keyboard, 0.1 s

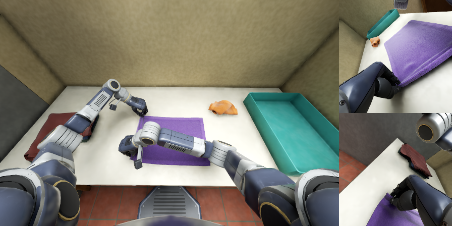R -192 580 195, -4 100 0, -100 -4 8, 0, tips 16 38 125, 22 53 126, 3 50 127, -12 47 122, -28 49 110. L -175 579 438, 3 100 -1, -100 3 4, 0, tips 14 -36 125, 21 -50 126, 3 -51 125, -12 -47 121, -28 -49 109. Base. Head 0 52. Camera 620, 0 79 62, 100 0 0

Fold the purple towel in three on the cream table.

R> d6 r7 s1 j1 L> d6 r7 s1 j1
